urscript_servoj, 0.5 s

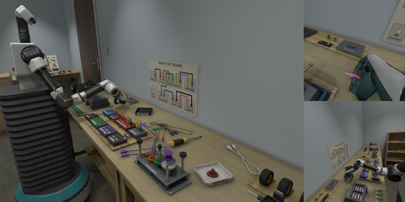R joints 18 21 93 49 -71 7, 536 -246 24, -4 50 -86, 100 8 0, 0, tips 17 35 106, 19 56 108, 6 44 63, -10 42 55, -22 41 51. Torso joints 341. Base. Camera -91 -1657 533, 53 79 -31, 83 -56 -3
servoj([0.3200, 0.3749, 1.6224, 0.8614, -1.2429, 0.1184])
rq_move(255)
set_thumb([0.017, 0.035, 0.106])
set_index([0.019, 0.056, 0.108])
set_middle([0.006, 0.044, 0.063])
set_ring([-0.010, 0.042, 0.055])
set_little([-0.022, 0.041, 0.051])
set_torso([0.341])
set_base([0.000, 0.000, 0.0000])

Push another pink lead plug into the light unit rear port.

servoj([0.3065, 0.4126, 1.6901, 0.9028, -1.2357, 0.1752])
rq_move(254)
set_thumb([0.018, 0.047, 0.100])
set_index([0.021, 0.045, 0.101])
set_ring([-0.010, 0.043, 0.055])
set_little([-0.022, 0.042, 0.050])
set_base([0.000, 0.000, 0.0001])
